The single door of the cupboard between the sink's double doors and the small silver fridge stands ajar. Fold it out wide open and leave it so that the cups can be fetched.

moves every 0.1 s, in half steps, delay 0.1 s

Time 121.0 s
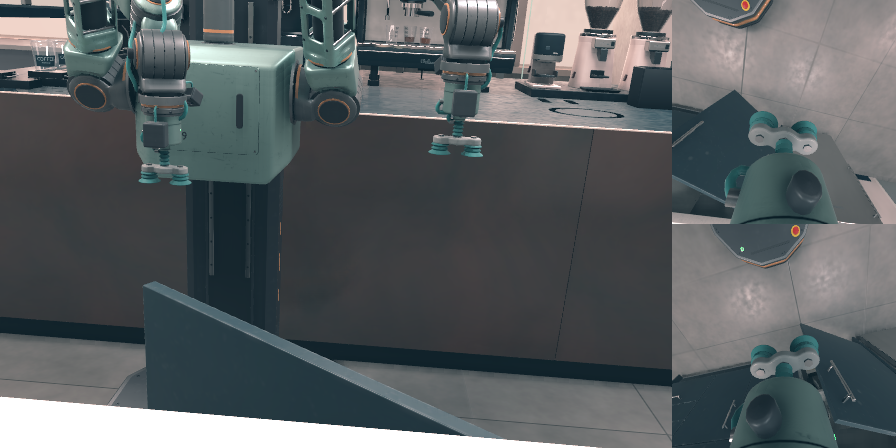C516 R437556498500600500600500493040e394458548 L547539496500600501600500494040e493457540

hold
L486502489498498502500
L463506470497494505500
L441510451494492509500
L425512440492490511500
L418514432490488510500
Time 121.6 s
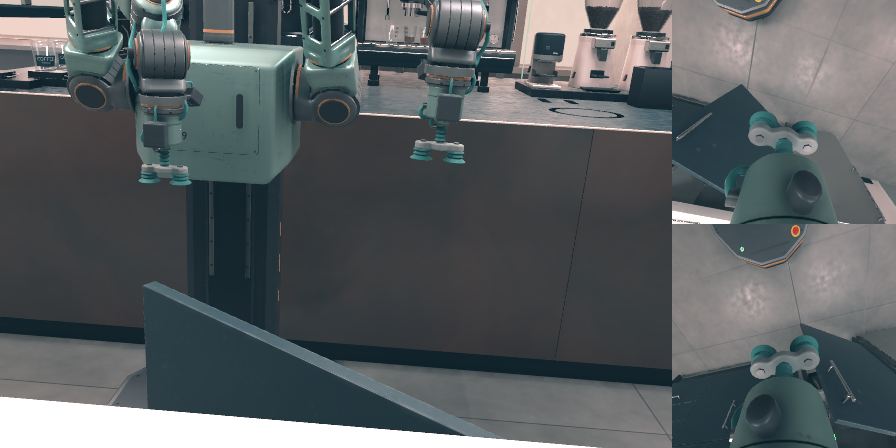C516 R437556498500600500600500493040e394459548 L538541488496600498600504498040e493457540

L414514429489488512500
L414514431491488514500
L414514431491488514500
L414514429489488512500
L414514429489488512500
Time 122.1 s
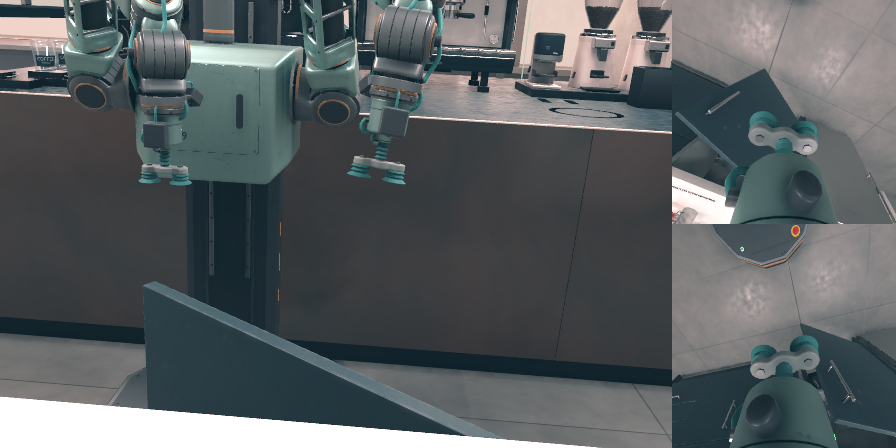C516 R437556498500600500600500493040e394459548 L514545469486598488598515509040e493459537

L414514429489486512500
L414516431489486514500e488526471
L416516430489488514500
L416514430489488512500
L416514430489488512500
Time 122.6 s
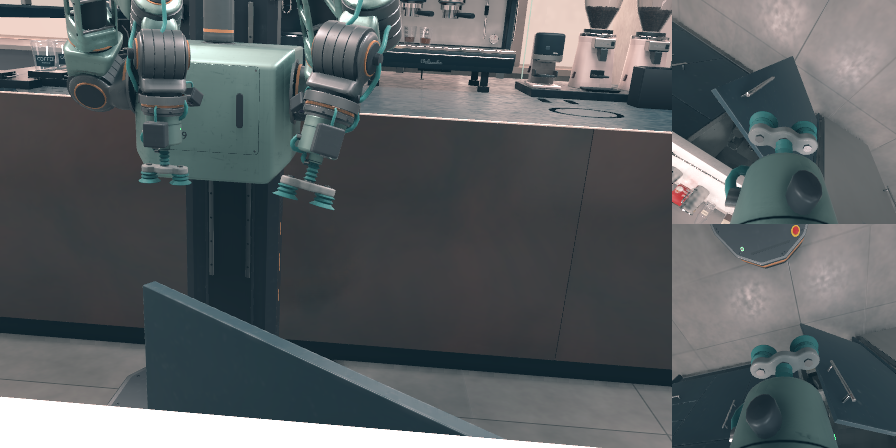C516 R437556498500600500600500493040e394458548 L491549450477595478594527519040e490466530

L414516429489488512500
L414516429489488512500
L416514430489488512500
L416514430489488512500
L416516430487486512500
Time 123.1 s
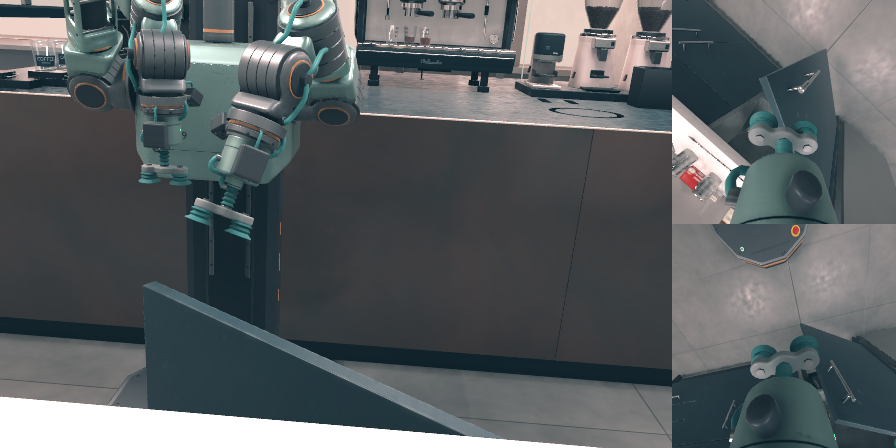C516 R437556498500600500600500493040e394458548 L468553430471590467588538526040e487477521

L420516433489486512500
L425514438489488512500
L439512447490492510500
L455508460493494507500
L472504476495496505500
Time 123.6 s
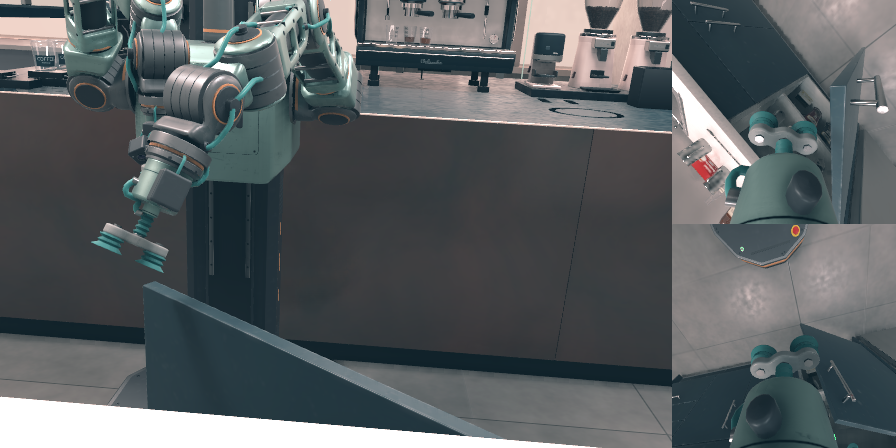C516 R437556498500600500600500493040e394458548 L448557414466584457581549532040e483494512

L489502492
L498500500
hold
hold
L505516495
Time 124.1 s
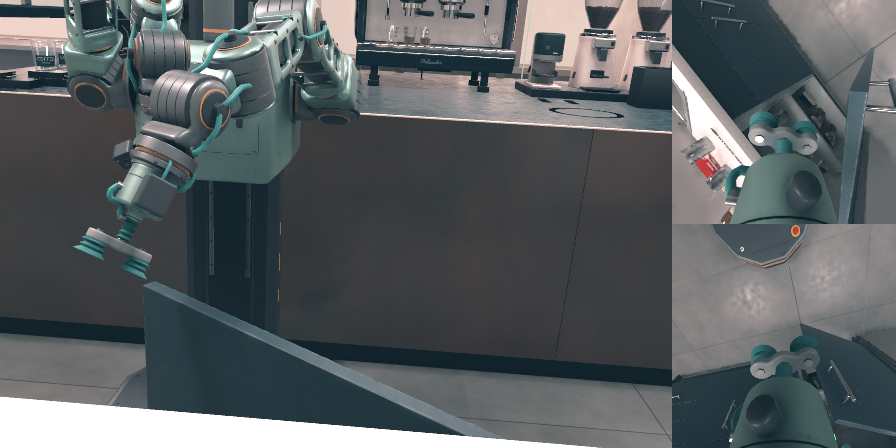C516 R437556498500600500600500493040e394458548 L445557412465582455580551532040e482498510

L511544488
R500500500 L512562490500498500500
L511566498
L511550515498500498500
L519530528
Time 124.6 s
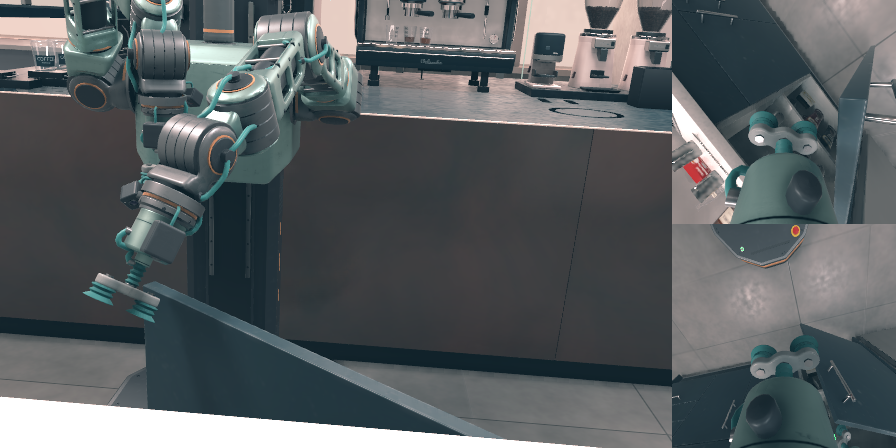C516 R437556498500600500600500493040e394458548 L448570411466583455580551532040e483504508

L528512542501504496500
L536504552504506493500e485450523
L548504565504508489500e481442531
L556502575503508486500
L563504580505510485500
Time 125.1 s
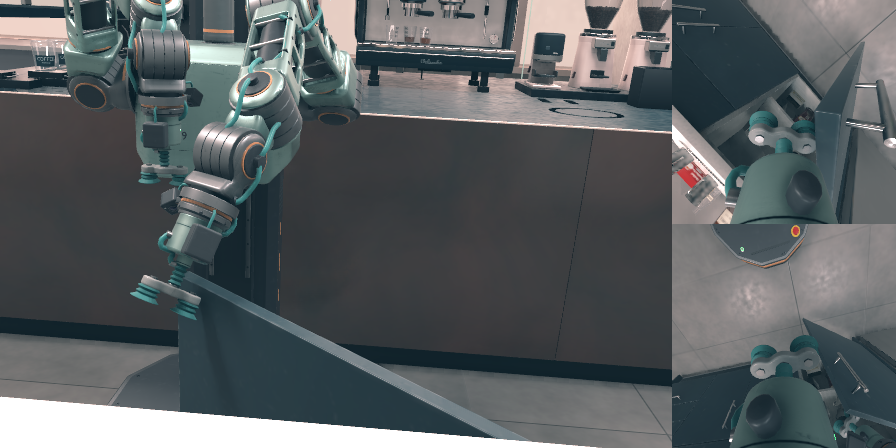C516 R437556498500600500600500493040e394458548 L458573425469585458585545529040e480492513

L570504578505510485500e503446533
L575504574505510485500e514450529
L577504573505510485500
L580504569505510485500
L583506566506510483500
